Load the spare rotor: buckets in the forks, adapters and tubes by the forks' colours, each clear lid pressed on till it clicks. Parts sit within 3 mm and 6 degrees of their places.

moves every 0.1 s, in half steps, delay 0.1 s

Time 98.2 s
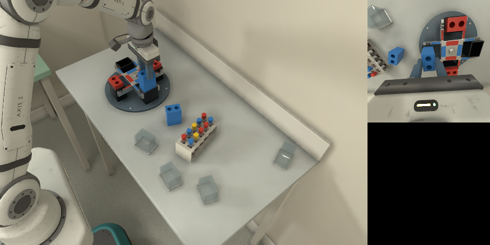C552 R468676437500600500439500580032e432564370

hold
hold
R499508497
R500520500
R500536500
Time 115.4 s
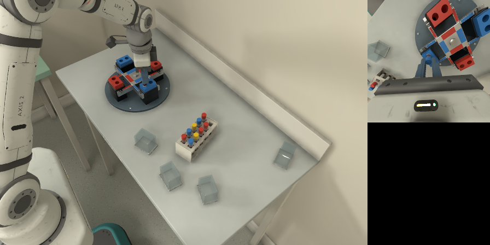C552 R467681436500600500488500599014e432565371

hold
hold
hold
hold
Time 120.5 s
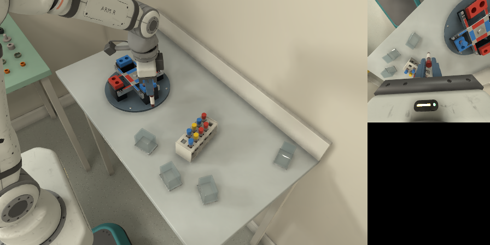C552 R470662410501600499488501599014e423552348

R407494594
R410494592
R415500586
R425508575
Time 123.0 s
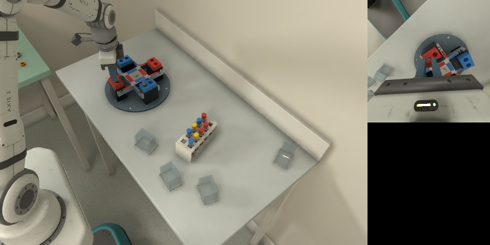C552 R441681439500600500488500599014e420562371

hold
hold
hold
hold
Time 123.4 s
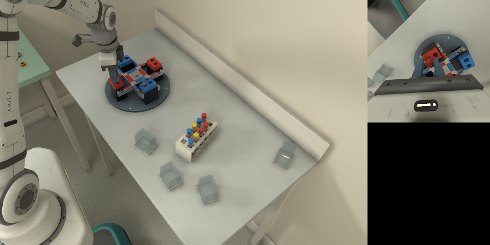C552 R441681439500600500488500599025e420562371

hold
hold
R500488500
R501474496500500500497
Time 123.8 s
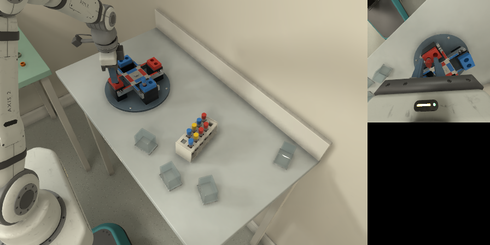C552 R441681439500600500488500599025e420562371

R513458488
R529450474
R556460453
R578480433
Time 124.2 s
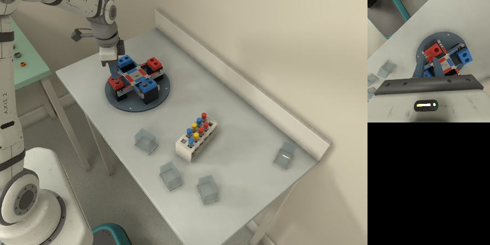C552 R445673436500600501488499599022e421558363

R593496422
R597502417
R598504415
R598504415
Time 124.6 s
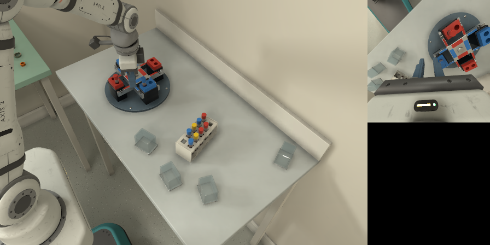C552 R464672419499600501489499599022e427555355

R600506416
R599506417
R597506417
R594508420
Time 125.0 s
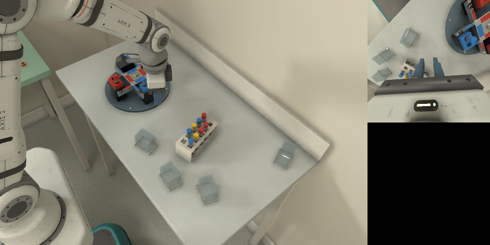C552 R484673402499600501489499599022e435556349

R585518427
R574526440
R546536462
R522538482
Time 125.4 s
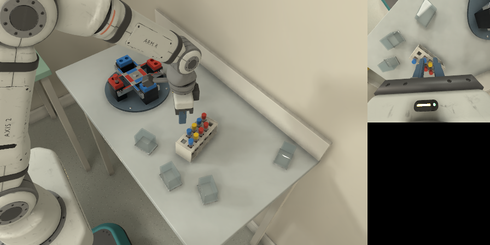C552 R500677388499600501489499599022e443558347

R506528496
hold
hold
R498500499
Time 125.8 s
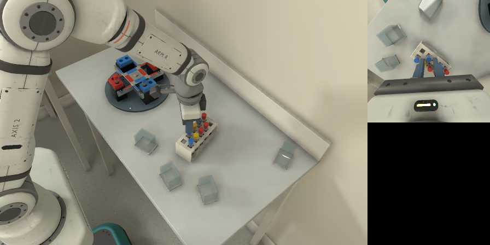C552 R502681387500600501488499599022e445559348

hold
R500500500
R500500500
R500506500
R500514500
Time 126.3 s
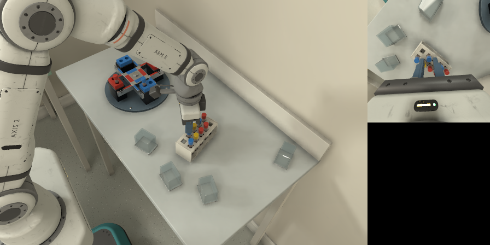C552 R502681387500600501488499599022e446560348

R500526500498502499500
R498534499
R499530502500500500500
R500520500500500500486
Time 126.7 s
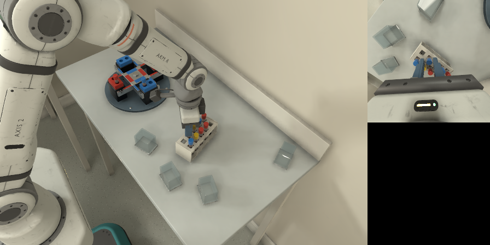C552 R502687387500600500489500599022e448562350

hold
R500500500
hold
hold
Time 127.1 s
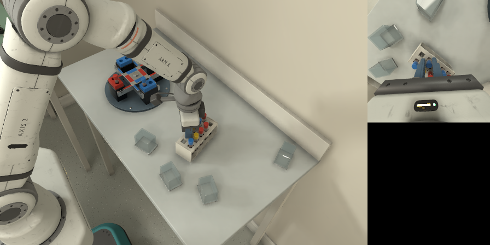C552 R502689387500600500489500599015e449562351

hold
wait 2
R500488500
R498474499
R498450499
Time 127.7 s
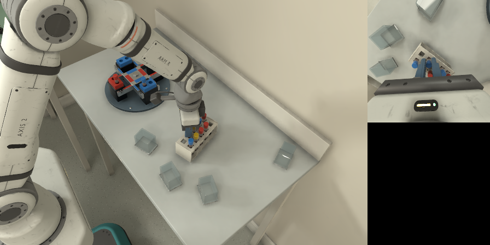C552 R502686387500600500489500599014e448561350

R498430499
R499416502
R496412505500498500500
R487412519
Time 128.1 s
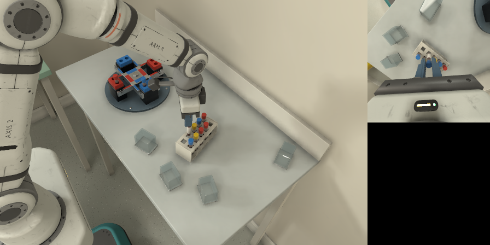C552 R501670388500600500489500599014e440556345

R476416536500496500500
R460434562500492500500
R448456583500488500500
R439478599499486502500
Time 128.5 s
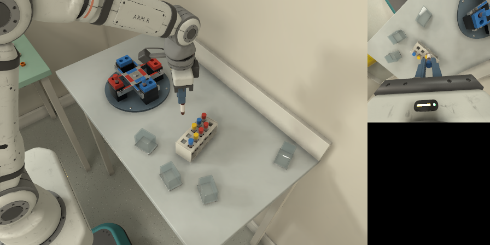C552 R494656399501600500484501599014e432554345

R437490607501486503500
R433498610502486501500
R433500610502486501500
R436502604502486501500
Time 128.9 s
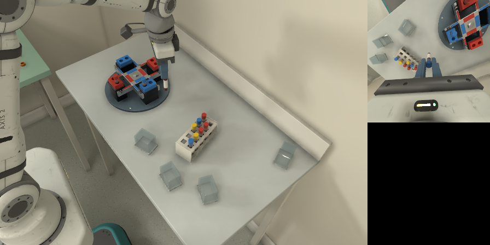C552 R481655421500600500474501596014e430556354

R441506595502486501500
R452522576502490501500
R467536554500492500500
R485544529
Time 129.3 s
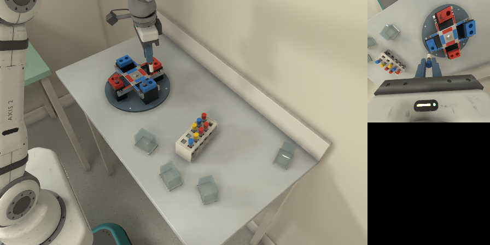C552 R471659438500600500466500594014e429560364

R495542509
R500532500
R501518498
R500508500
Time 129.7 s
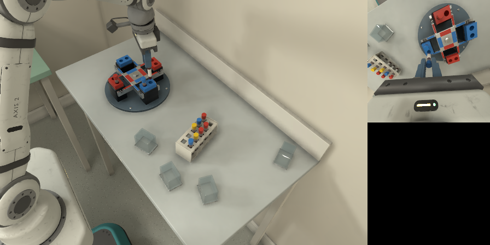C552 R470666439500600500466500594014e431562367

hold
hold
hold
R498506499
R496514499
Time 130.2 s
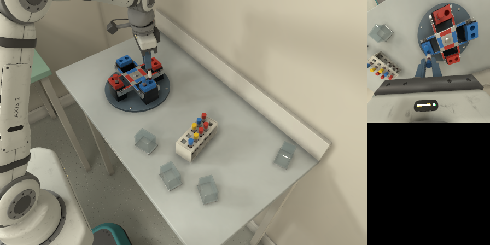C552 R470667439500600500466500594014e431562368

R496520499
R500524500
R500536500
R500546500
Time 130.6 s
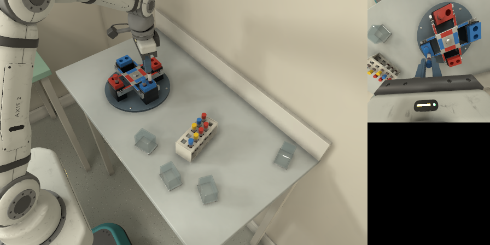C552 R469672439500600500466500594014e432564370

R499548502502500501500
R500544500
R500530500
R500514500500500500511
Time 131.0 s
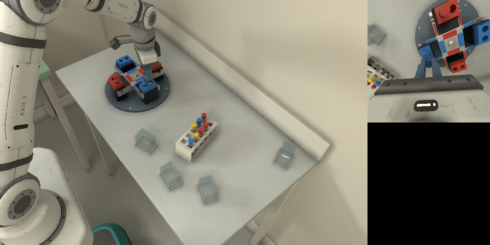C552 R469681439500600500466500594014e434566373

hold
hold
R500500500
hold
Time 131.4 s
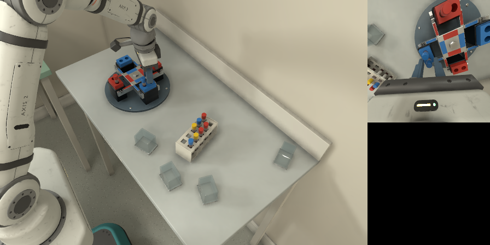C552 R469682439500600500466500594025e434567373

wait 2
R500486500
R503472497500500500497
R516456485500496500500
R537450469500490500500
